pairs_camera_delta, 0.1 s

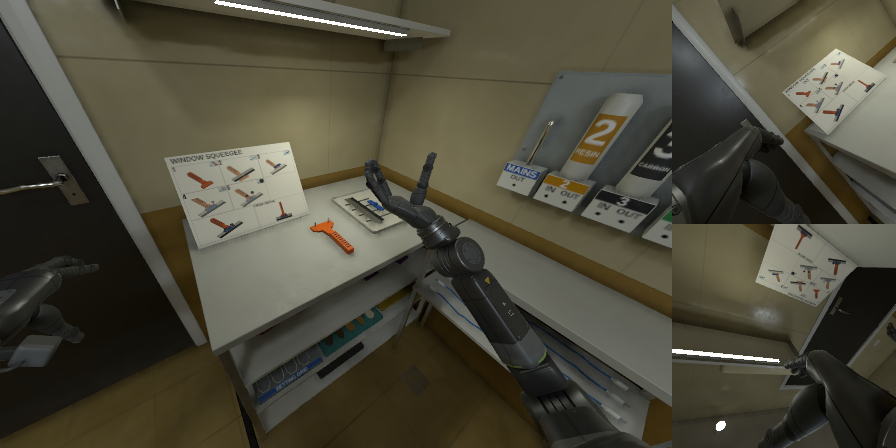R 133 -127 462, -10 -97 -21, -89 -1 46, 96, tips 15 -12 123, 21 106 124, 4 106 125, -13 107 122, -28 104 102. L -445 134 392, -19 41 89, 22 90 -36, 96, tips 15 12 123, 21 -106 124, 4 -106 125, -13 -107 122, -28 -104 102. Base. Head -22 28. Camera 1314, 5 -82 -57

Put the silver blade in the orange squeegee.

R: position x=-7 y=-13 z=+16 rotation rx=-19.0 ry=-21.9 rz=+8.2 thumb thumb_x=+0 thumb_y=+0 thumb_z=+0 index index_x=+0 index_y=+0 index_z=+0 ring ring_x=+0 ring_y=+0 ring_z=+0 | L: position x=+0 y=+0 z=+0 thumb thumb_x=+0 thumb_y=+0 thumb_z=+0 index index_x=+0 index_y=+0 index_z=+0 middle middle_x=+0 middle_y=+0 middle_z=+0 | base forward=+0 left=+0 turn_left=+0.0
